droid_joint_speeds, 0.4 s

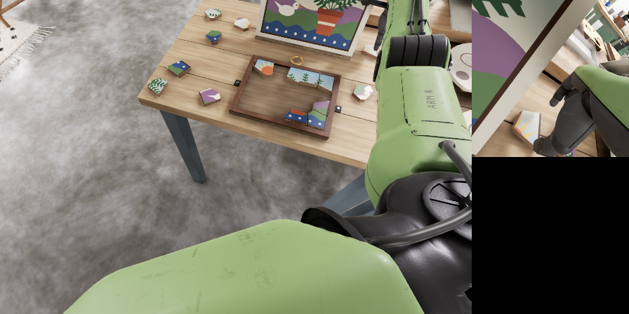R joints 63 40 23 -57 13, 600 -652 50, -11 -12 -99, 68 -73 1, 37, tips 15 11 124, 15 82 125, 7 44 74, -10 40 66. Torso joints 613. Base. Head -17 64. Camera 109 -19 547, 42 -13 -90, -30 -95 0

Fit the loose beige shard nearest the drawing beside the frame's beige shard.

[0.10, -0.05, -0.37, 0.31, -0.08, 0.68, 0.000, 0.011, 0.000, 0.000, -0.011, 0.000, 0.000, 0.000, 0.000, 0.000, 0.000, 0.000, 0.000, 0.000, 0.000, 0.000, 0.00, 0.00]
